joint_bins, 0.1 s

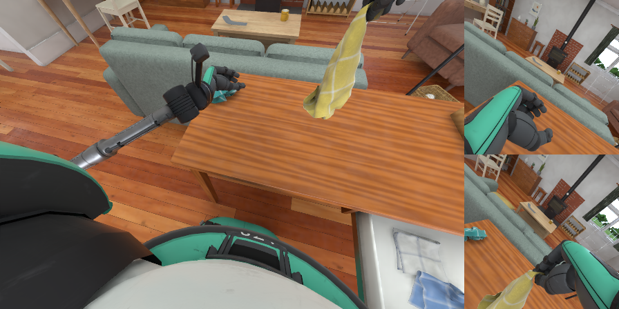R joints 115 53 -82 110 75 -72 47, 537 -127 1155, 17 6 -98, 95 25 18, 0, tips 13 40 125, 24 48 125, 4 51 126, -12 47 121, -28 49 109. L joints 22 50 -33 130 2 -53 127, 534 120 975, 58 -70 -42, -77 -64 1, 30, tips 15 -24 124, 21 -69 126, 4 -69 125, -12 -70 122, -28 -72 109. Torso joints 244. Base. Head 15 54. Camera 120 17 1278, 46 15 -87, 26 -97 -3

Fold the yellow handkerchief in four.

135 157 130 159 137 124 131 0 128 128 128 128 128 128 128 128 128 128 128 128 128 128 128 128 128 128 131 126 125 128 80 128 128 128 128 128 128 128 128 128 128 128 128 128 128 128 128 128 128 128 128 128
